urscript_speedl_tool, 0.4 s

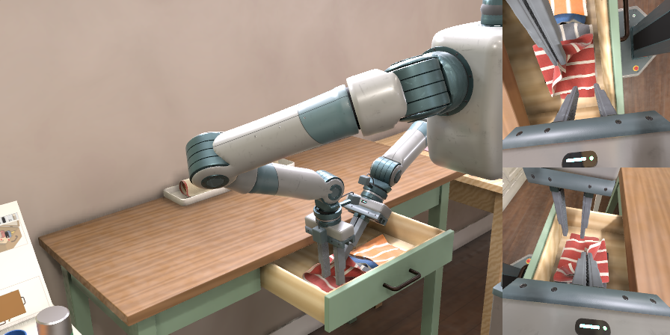R 217 790 1444, -52 74 -42, -63 0 77, 2. L 180 807 1358, 8 99 7, 63 0 -78, 39. Base. Camera 1622, -1 34 94, 100 4 0

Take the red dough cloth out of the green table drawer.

speedl(in_tool([0.000, 0.000, 0.000, 0.00, 0.00, 0.00]), a=5) # right
rq_move(252) # right
speedl(in_tool([-0.002, 0.001, 0.068, 0.00, -0.05, 0.01]), a=5) # left
rq_move(178) # left
set_base([0.000, 0.000, 0.000])
